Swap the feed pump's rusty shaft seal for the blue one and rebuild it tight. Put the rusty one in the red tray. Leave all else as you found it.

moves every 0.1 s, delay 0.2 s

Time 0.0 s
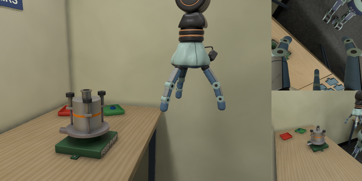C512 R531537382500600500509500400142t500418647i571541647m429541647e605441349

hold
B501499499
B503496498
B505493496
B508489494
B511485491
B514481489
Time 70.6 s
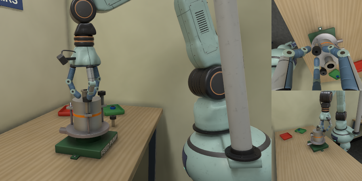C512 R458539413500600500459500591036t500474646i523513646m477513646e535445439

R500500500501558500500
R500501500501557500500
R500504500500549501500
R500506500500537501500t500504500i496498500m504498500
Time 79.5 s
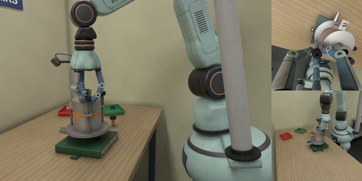C512 R458542412499600500533500594022t500481647i516510646m483509646e535445439

R500499501500441499500
R500500501500440500500
R500499501499440500500
R499499500500442500500
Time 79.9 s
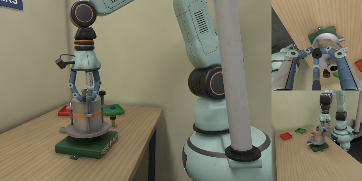C512 R459542412500600500446500584022t500481647i516510646m483509646e534445439

R499500500500440500500i482486489m519492490
R499499500500441500500
R499499500500442500500
R499500500500441500500
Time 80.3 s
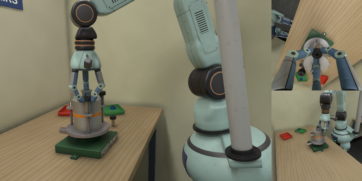C512 R459542413500600500401500512022t500481647i516510646m483509646e535445439

R500500500500441500500
R500500500500440500500
R500500500500441500500
R500500500500442500500i479488488m517488490
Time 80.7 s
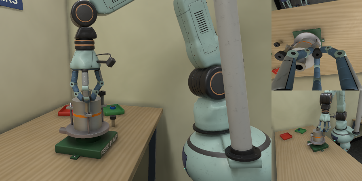C512 R458542413500600500429500429022t500482647i518509646m484511646e535445439

R500500500500442500500
R500499500500441500500
R500499499500441499500
R500500499500441499500
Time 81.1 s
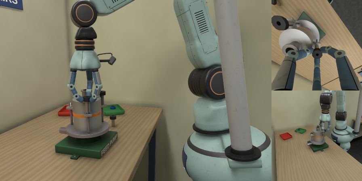C512 R458542413499600500510500400022t500482647i518509646m484510646e535445439

R500500500500441500500
R500500500499440500500
R500499500499441500500i479489488
R500499500500449500500
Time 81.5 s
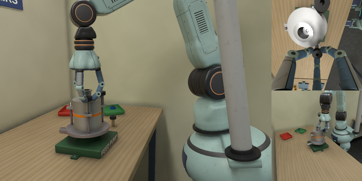C512 R458542413500600500584500446022t500482647i518509646m484510646e534445439

R501498500500458500500
R501497500500474500500
R500497500500489500500
R500498500
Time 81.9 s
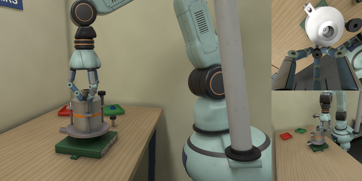C512 R458542413500600500599500513022t500482646i517509646m484510646e535445439

R500499500500499500500
hold
hold
R500498500m517488489
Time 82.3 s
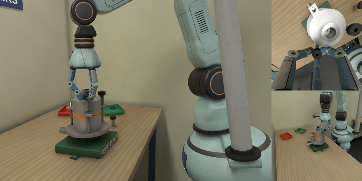C512 R458541413500600500598500519022t500482646i517510646m484510646e535445439

R500494500
R500487500
R501480500
R500474500500501500500
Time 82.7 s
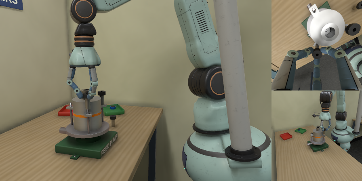C512 R458539413500600500598500519022t500482647i517510646m483509646e535445439

R500473502
R500478507500503500500
R501483514500506500500
R501490523500509499500
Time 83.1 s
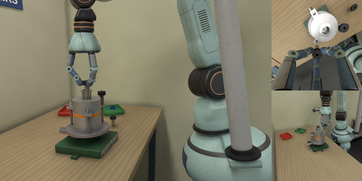C512 R458528413499600500598501518022t500482647i516510646m483509646e539444440

R501496532500512499500
R502499537500513500500i481486488m519490490
R502499539500514500500
R502500540501514500500
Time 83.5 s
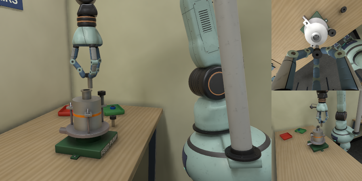C512 R459524425500600499600500502022t500482647i516510646m483509646e542443442

R501503540501514500500
R501508540501514500500
R502515541501515500500
R502525541501515500500
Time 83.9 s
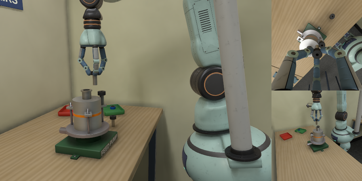C512 R459525442500600499598500481022t500482647i517510646m483509646e544442443

R501531539500514500500
R501536540500514500500
R501537540501514500500
R502538541501515500500
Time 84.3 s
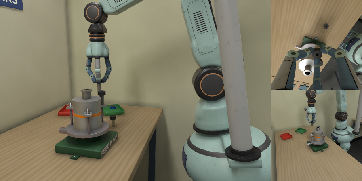C512 R460537460500600499592500460022t500482647i517510646m483510646e541443444

R502538540501514500500
R502537539501514500500
R501537538501514500500
R501536534501512501500
